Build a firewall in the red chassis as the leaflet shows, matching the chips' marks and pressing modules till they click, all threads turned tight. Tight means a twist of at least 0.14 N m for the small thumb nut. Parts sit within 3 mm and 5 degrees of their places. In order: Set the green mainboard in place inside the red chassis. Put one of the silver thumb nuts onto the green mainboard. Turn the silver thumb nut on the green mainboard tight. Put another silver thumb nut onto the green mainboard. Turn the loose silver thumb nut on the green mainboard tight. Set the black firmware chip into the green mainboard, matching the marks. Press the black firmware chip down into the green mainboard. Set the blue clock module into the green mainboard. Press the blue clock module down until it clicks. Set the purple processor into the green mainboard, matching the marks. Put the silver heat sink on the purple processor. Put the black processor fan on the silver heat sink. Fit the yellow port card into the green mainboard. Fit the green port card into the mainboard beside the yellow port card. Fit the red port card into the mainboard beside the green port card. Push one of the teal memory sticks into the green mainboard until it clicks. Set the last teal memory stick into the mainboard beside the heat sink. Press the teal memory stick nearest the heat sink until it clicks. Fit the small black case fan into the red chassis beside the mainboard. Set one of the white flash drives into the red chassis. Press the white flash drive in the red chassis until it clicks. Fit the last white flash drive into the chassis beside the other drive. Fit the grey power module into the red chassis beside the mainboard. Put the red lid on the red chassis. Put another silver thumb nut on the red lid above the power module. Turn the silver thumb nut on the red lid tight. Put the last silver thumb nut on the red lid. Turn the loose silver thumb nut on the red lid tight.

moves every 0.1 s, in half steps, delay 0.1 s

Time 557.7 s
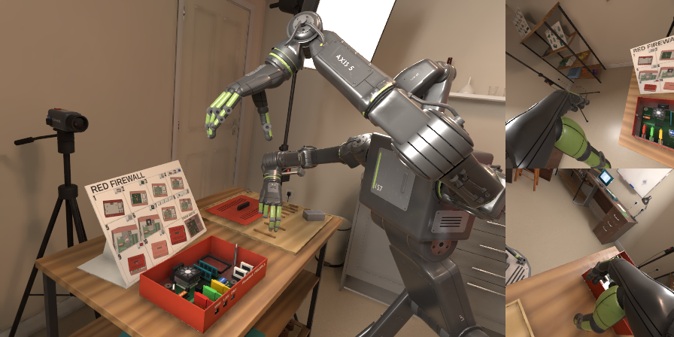C515 R533608499500600496504496400062t515508624i524585625m506585625r490540566l478539560e573563586 L497522405500600500597500523096t515512623i521394624m504394625r487393622l472396602e573513369

R567500605501474499500
R567498605503480500500
R568498603503486500500
R568498603501492499500
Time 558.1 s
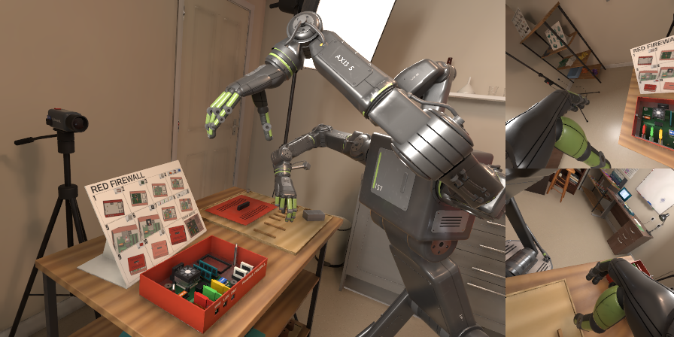C515 R547608522501600497519497402062t515508624i524585625m506585625r490540566l478539560e589534594 L497522405500600500597500523096t515512623i521394624m504394625r487393622l472396602e573513369

R567498605501496499500e566388490
R567498605
R567500605501500501500
R567500605501502501500
